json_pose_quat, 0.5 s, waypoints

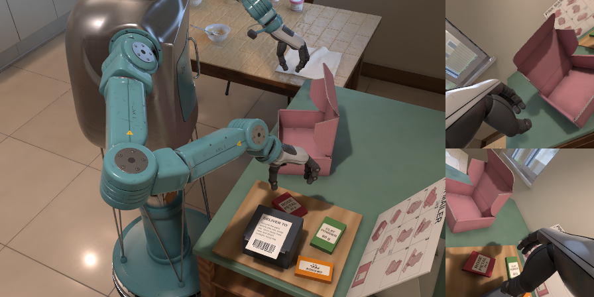R 422 -293 966, 7 2 -100, 94 34 7, 70, tips 15 4 125, 22 89 126, 4 89 126. L 432 185 991, 7 -1 -100, -98 18 -7, 22, tips 16 -28 124, 21 -66 125, 5 -65 125. Base. Camera 345 -1098 1780, -8 74 -66, 100 9 -2
{"right": {"position": [0.422, -0.293, 0.966], "rotation": [0.023, 0.573, 0.819, 0.028], "gripper": 0.070, "thumb": [0.015, 0.004, 0.125], "index": [0.022, 0.089, 0.126], "middle": [0.004, 0.089, 0.126]}, "left": {"position": [0.432, 0.185, 0.991], "rotation": [0.023, -0.642, 0.766, -0.025], "gripper": 0.022, "thumb": [0.016, -0.028, 0.124], "index": [0.021, -0.066, 0.125], "middle": [0.005, -0.065, 0.125]}, "base": [0.000, 0.000, 0.000]}

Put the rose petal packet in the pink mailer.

{"right": {"position": [0.430, -0.241, 0.903], "rotation": [0.003, 0.419, 0.908, 0.010], "gripper": 0.082, "thumb": [0.015, -0.002, 0.125], "index": [0.021, 0.095, 0.126], "middle": [0.004, 0.095, 0.126]}, "left": {"thumb": [0.015, -0.029, 0.124], "middle": [0.005, -0.066, 0.125]}}
